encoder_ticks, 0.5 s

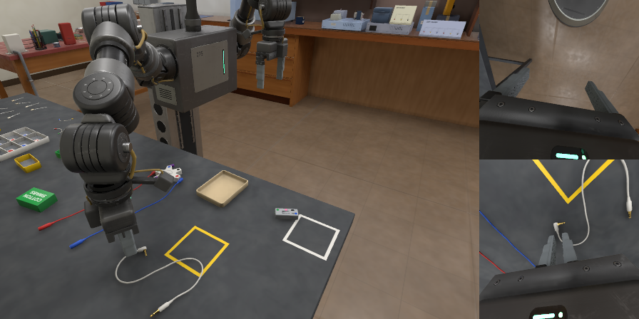R joints -51 142 -20 57 -12 62 -116, 528 -696 30, 0 0 -100, 90 -44 0, 14. L joints 150 -15 -130 87 -28 60 -154, 452 -73 173, 0 0 -100, 0 100 0, 110. Torso joints 559. Camera 900 -854 440, -50 68 -54, 81 59 0
1462,3667,1820,2697,1917,2756,731,14,3759,1877,571,3036,1731,2730,294,110,559

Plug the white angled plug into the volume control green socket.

1458,3663,1823,2704,1919,2743,733,14,3759,1877,571,3036,1731,2730,295,110,559
